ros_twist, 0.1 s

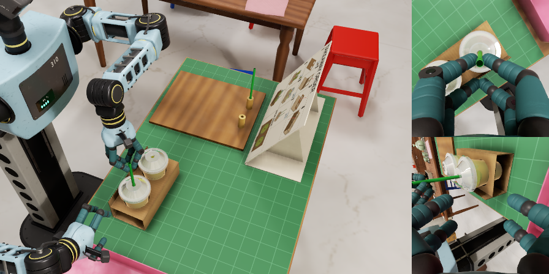R 436 -284 177, -1 82 -57, 2 -57 -82, 59, tips 19 -38 120, 19 38 120, -19 38 120, -19 -38 120. L 422 -113 217, 23 -17 -96, -60 -80 0, 3, tips 19 9 130, 19 -10 130, -19 -7 130, -19 5 130. Base. Camera 853 -655 1125, -23 60 -77, 93 38 2

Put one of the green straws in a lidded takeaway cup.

right_twist: {linear: {x: 0.000, y: 0.000, z: 0.000}, angular: {x: 0.00, y: 0.00, z: 0.00}}
right_gripper: {position: 0.059}
right_thumb: {thumb_x: 0.000, thumb_y: 0.000, thumb_z: 0.000}
right_index: {index_x: 0.000, index_y: 0.000, index_z: 0.000}
right_middle: {middle_x: 0.000, middle_y: 0.000, middle_z: 0.000}
right_ring: {ring_x: 0.000, ring_y: 0.000, ring_z: 0.000}
left_twist: {linear: {x: -0.003, y: -0.002, z: -0.074}, angular: {x: 0.00, y: 0.00, z: 0.00}}
left_gripper: {position: 0.000}
left_thumb: {thumb_x: 0.000, thumb_y: 0.000, thumb_z: 0.000}
left_index: {index_x: 0.000, index_y: 0.000, index_z: 0.000}
left_middle: {middle_x: 0.000, middle_y: 0.000, middle_z: 0.000}
left_ring: {ring_x: 0.000, ring_y: 0.000, ring_z: 0.000}
cmd_vel: {linear: {x: 0.000, y: 0.000}, angular: {z: 0.00}}
